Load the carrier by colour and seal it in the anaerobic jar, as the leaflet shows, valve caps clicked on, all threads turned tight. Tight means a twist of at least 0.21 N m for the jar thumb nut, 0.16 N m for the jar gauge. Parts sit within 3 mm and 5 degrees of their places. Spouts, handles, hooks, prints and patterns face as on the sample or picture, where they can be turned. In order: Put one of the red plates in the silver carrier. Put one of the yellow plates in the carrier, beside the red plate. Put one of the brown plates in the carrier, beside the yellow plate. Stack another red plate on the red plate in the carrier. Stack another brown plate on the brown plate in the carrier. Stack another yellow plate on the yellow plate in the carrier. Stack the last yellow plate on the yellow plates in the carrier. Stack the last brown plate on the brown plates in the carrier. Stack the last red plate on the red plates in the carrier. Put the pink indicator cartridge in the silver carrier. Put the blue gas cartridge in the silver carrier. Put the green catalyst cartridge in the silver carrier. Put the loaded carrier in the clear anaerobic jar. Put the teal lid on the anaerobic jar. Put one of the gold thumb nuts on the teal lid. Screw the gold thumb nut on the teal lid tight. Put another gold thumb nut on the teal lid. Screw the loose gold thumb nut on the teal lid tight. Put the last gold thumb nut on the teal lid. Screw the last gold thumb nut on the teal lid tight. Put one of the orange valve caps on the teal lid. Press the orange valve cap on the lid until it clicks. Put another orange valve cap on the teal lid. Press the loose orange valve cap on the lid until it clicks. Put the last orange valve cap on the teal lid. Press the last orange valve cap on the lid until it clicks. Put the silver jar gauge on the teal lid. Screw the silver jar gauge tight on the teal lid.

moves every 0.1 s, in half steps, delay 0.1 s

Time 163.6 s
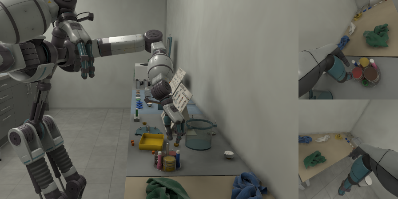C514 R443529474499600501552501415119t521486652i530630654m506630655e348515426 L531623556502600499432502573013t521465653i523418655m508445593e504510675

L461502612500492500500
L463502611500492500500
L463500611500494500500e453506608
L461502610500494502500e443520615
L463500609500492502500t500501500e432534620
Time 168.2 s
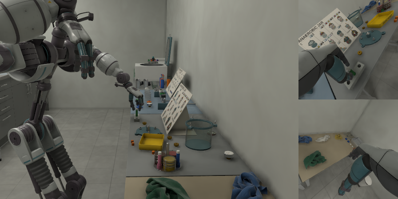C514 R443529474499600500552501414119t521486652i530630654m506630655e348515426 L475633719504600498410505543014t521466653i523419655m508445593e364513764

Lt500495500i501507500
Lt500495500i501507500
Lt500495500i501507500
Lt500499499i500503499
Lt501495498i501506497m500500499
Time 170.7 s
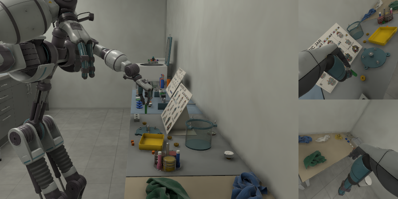C514 R443529474499600500552501414119t521486652i530630654m506630655e348515426 L497614687504600498411505546002t521459653i524428655m509445579e390523767

L551498391500504500500
L551496389
L547496388500504500500
L543496388
L539496386500504498500
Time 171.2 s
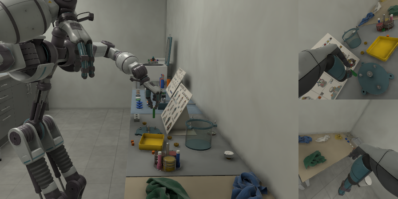C514 R443529474499600500552501414119t521486652i530630654m506630655e348515426 L509614662504600498412504548002t521459653i524428655m509445579e417527763

L535496385
L533496383498504498500
L531496383e621508434
L526498381500504500500e619502430
L522496382e614502422
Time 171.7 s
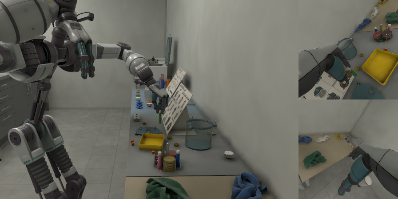C514 R443529474499600500552501414119t521486652i530630654m506630655e348515426 L519613629504600497414505551002t521459653i524428655m509445579e456530746

L518496380500504500500e607506415
L514496380e599508412
L510496379500504498500e593512408
L508496379e588506402
L504498379500504498500e580510401
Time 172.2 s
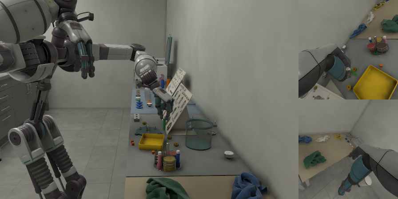C514 R443529474499600500552501414119t521486652i530630654m506630655e348515426 L523612598504600497416504554002t521459653i524428655m509445579e482532722

L502496379e574508396
L496500380498504500500e565510392
L494502382e559510391
L493510392t503489497e548516398
L492518406500502498500e539520409
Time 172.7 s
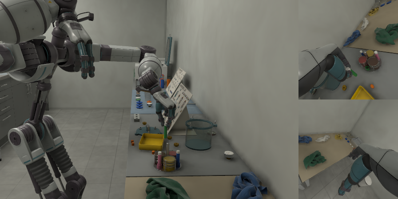C514 R443529474499600500552501414119t521486652i530630654m506630655e348515426 L523612570504600497417505556002t521459653i524428655m509445579e496533700

L492518430
L494518454500502500500
L498508478
hold
hold
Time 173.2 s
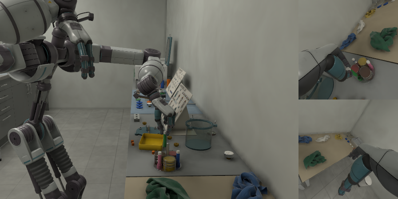C514 R443529474499600500552501414119t521486652i530630654m506630655e348515426 L521616554504600497418504557002t522459653i524428655m509445579e502538683

hold
hold
hold
hold
hold
L500514502
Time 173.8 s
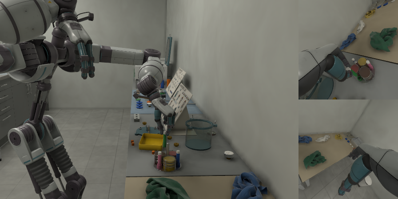C514 R443529474499600501552501414119t521486652i530630654m506630655e348515426 L521616554504600497418505557002t522459653i524428655m509445579e502538684

L502528500
L504542500
L504544500e500518494
L502542502
L500532500
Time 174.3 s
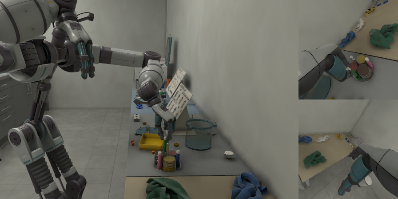C514 R443529474499600500552501414119t521486652i530630654m506630655e348515426 L522625554504600497418505557002t522459653i524428655m509445579e502542683

L500520500
L502506500500500500500
hold
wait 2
L500504500
L500506498
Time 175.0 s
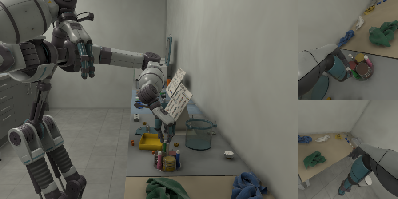C514 R443529474499600500552501414119t521486652i530630654m506630655e348515426 L522628554504600497418504557002t522459653i524428655m509445579e502544682

L500510498
L500510500
L500512500
L500512500
L498512500
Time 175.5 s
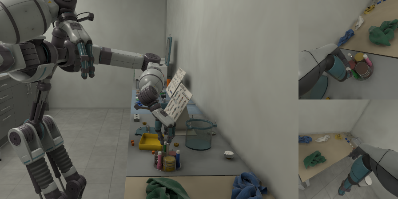C514 R443529474499600500552501414119t521486652i530630654m506630655e348515426 L522630554504600497418504557002t522459653i524428655m509445579e502546682

L500510500
L500510500
L500510500
L500510500
L500510500
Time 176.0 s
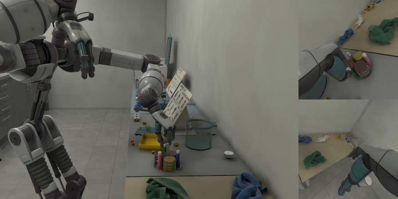C514 R443529474499600500552501414119t521486652i530630654m506630655e348515426 L522633554504600497418504557002t522459653i524428655m509445579e501548682

hold
hold
L500500500
hold
hold
hold
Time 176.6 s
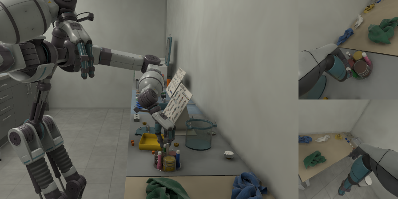C514 R443529474499600500552501414119t521486652i530630654m506630655e348515426 L522634554504600497418504557002t522459653i524428655m509445579e501548682

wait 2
Lt501493498i501508498
Lt500498500i500502500
Lt500501500i500499500
hold
Lt500501500
Li500499500
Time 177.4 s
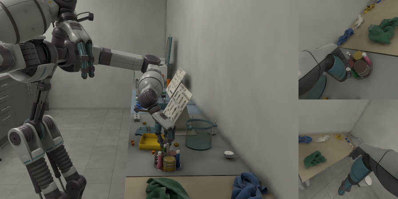C514 R443529474499600500552501414119t521486652i530630654m506630655e348515426 L522634554504600497418504557005t522461653i524427655m509445579e501548682

Lt501504500i500496500
Lt501507500i499491499m500500502
Lt500506500m500501509
Lt499502500i499495500m500500507
Lt499499500m499500508
Li500501500m499499504
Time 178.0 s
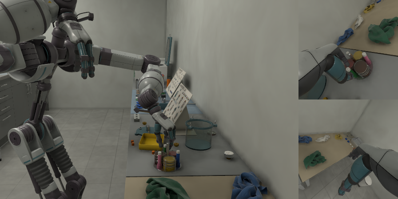C514 R443529474499600500552501414119t521486652i530630654m506630655e348515426 L522634554504600497418504557015t522467653i523418655m509445586e501548682

Li500501500
Lm500500503
hold
L500498500
L500490500m500500501
L500478500
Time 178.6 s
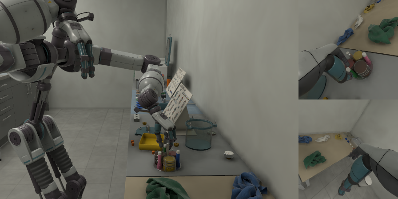C514 R443529474499600500552501414119t521486652i530630654m506630655e348515426 L522633554504600497418504557014t521466653i523418655m508445592e501548682

L500468500
L500464500
L500468500
L500478500
hold
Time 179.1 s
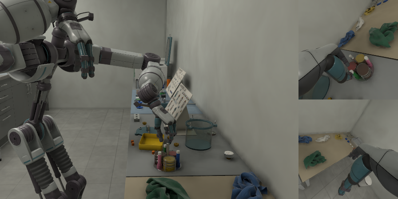C514 R443529474499600500552501414119t521486652i530630654m506630655e348515426 L522625554504600497418505557014t521466653i523418655m508445592e502544683

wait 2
Li500499500
L500498500t500507502i500490502m500500509
Lt499523503i501478503m499494530
Lt500538501i504463501m498464554
Lt500539497i508467498m499438550
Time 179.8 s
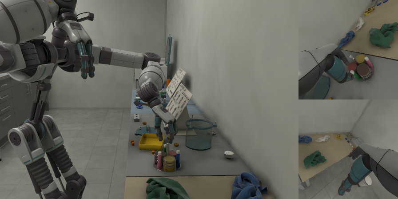C514 R443529474499600500552501414119t521486652i530630654m506630655e348515426 L522625554504600497418505557037t521480656i524402658m509444614e502544683

Lt501526496i509475496m500435529
Lm504460508
Lm502480500
hold
Lm501496499
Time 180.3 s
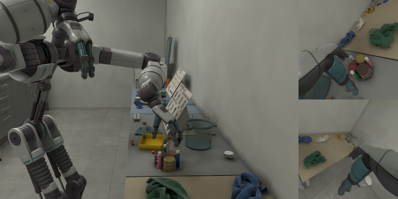C514 R443529474499600500552501414119t521486652i530630654m506630655e348515426 L522625554504600497418504557119t522513652i533372654m508372655e502544683

Lt500501500
L500498500t500499500i501500500m500502500
L500490498m500502500e504486498
L500482496500502500500t500498501i500502500m500503500
L502480494t500496501m500501500
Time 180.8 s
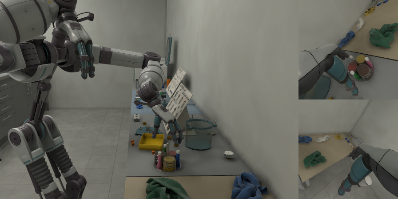C514 R443529474499600500552501414119t521486652i530630654m506630655e348516426 L522623553504600497418505557119t522512652i534374655m509372654e502542683

L502486496502502500500t500492502i500501500m500503500
L502490494500502500500t500497501i501496499
L500492494500502500500t500496500i501498498m500505500
L500492494500502500500m500505500
L502492494500504500500t500498499i500501499m500505500
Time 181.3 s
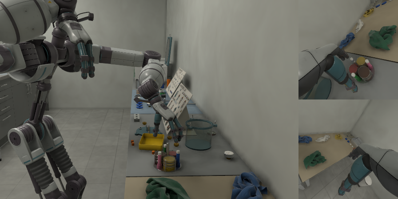C514 R443529474499600500552501414119t521486652i530630654m506630655e348516426 L522620552504600498419504559107t522505654i534378655m509377654e503541682

L502494494t499497499i500503499m500505500
L502494494500502500500t500497500i500502500m500502500
L501494492500502500500t500499500
L501494492t500497500i500503500m500503500
L502494494500502500500t500495500i500506500m500505500
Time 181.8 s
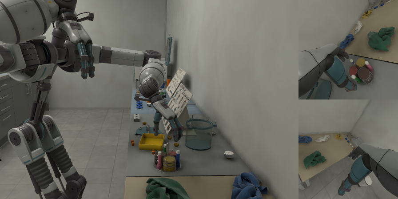C514 R443529474499600500552501414119t521486652i530630654m506630655e348516426 L523619550504600498420504560101t522502653i534380655m509381654e503540681

L502494496500502500500t500494500m500505500
L502496494500502500500t500495500i500506500m500505500
L500498494500502500500t500494500i500506500m500505500
L500498494500502500500i500506500m500505500
L502496494500502500500t500494500i500506500m500505500
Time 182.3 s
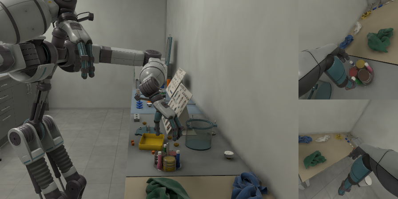C514 R443529474499600500552501414119t521486652i530630654m506630655e348516426 L523618549504600497422504562083t522493653i534390654m509390654e503539680

L502498494500504500500m501505500
L502498494i500502500m500501500
L500500494t499500500i500501500m501500500
L500498494500502500500t500497500i500504500m500503500
L500500494t500495500i500505500m500505500
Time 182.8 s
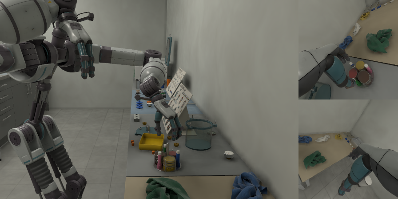C514 R443529474499600500552501414119t521486652i530630654m506630655e348516426 L523617547504600498423504564075t521489653i534395654m509393654e504539679

L502500494500502500500t500495500i500505500m500505500
L502500494500502500500t500495500i500505500m500505500
L502500494500502500500t500496500i500505500m500505500
L502502494498502500500t500496500i500505500m500505500
L502502494498504500500t500496500i500505500m500505500
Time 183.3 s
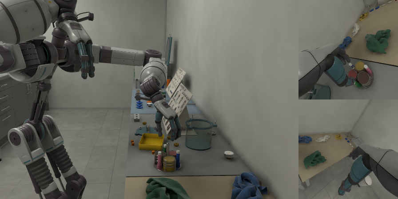C514 R443529474499600500552501414119t521486652i530630654m506630655e348516426 L523617545503600497424505565059t522482653i534403654m509402654e504539678

L502502494t500496500i500505500m500505500e502494494
L500502494t500496500i500505500m500505500
L500502494500502500500t500496500i500505500m500505500
L500504494t500496500i500505500m500505500
L502502494500502500500t500496500i500504500m500505500
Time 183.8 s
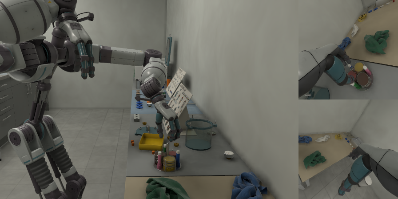C514 R443529474499600500552501414119t521486652i530630654m506630655e348515426 L524618544503600497426505567046t522476653i534411654m509410654e504538676

L502502494500502500500t500496500i500504500m500505500
L502502494t500496500i500504500m500505500
L502504494500502500500t500496500i500504500m500505500
L502504494500504498500t500496500i500504500m500504500
L502504494t500496500m500503500
